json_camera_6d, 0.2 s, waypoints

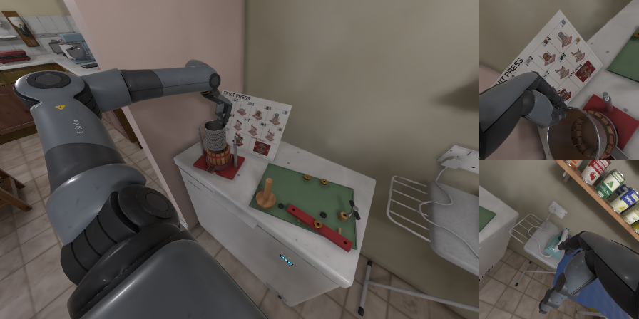R 586 197 122, 0 73 69, 67 -51 54, 96, tips 17 -13 122, 29 106 123, 6 107 125, -18 107 121. L -74 -167 706, -10 80 60, -69 38 -62, 0, tips 16 -40 123, 24 -52 125, 6 -52 125, -12 -45 120. Base. Head 42 43. Camera 592, 0 -73 -69
{"right": {"position": [0.586, 0.197, 0.122], "rotation": [-0.746, -0.457, 0.484, 0.666, -0.512, 0.543], "gripper": 0.096, "thumb": [0.017, -0.013, 0.122], "index": [0.029, 0.106, 0.123], "middle": [0.006, 0.107, 0.125], "ring": [-0.018, 0.107, 0.121]}, "left": {"position": [-0.074, -0.167, 0.706], "rotation": [0.721, 0.469, -0.511, -0.687, 0.380, -0.620], "gripper": 0.000, "thumb": [0.016, -0.040, 0.123], "index": [0.024, -0.052, 0.125], "middle": [0.006, -0.052, 0.125], "ring": [-0.012, -0.045, 0.120]}, "base": [0.000, 0.000, 0.000], "head": [0.728, 0.756]}

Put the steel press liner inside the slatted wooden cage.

{"right": {"position": [0.586, 0.197, 0.122], "rotation": [-0.746, -0.457, 0.484, 0.666, -0.512, 0.543], "gripper": 0.096, "thumb": [0.017, -0.013, 0.122], "index": [0.029, 0.106, 0.124], "middle": [0.006, 0.107, 0.125], "ring": [-0.018, 0.107, 0.121]}, "left": {"position": [-0.071, -0.161, 0.710], "rotation": [0.727, 0.455, -0.515, -0.682, 0.383, -0.624], "gripper": 0.000, "thumb": [0.024, -0.076, 0.103], "index": [0.022, -0.029, 0.113], "middle": [0.006, -0.040, 0.118], "ring": [-0.012, -0.043, 0.119]}, "base": [0.000, 0.000, 0.000], "head": [0.727, 0.756]}
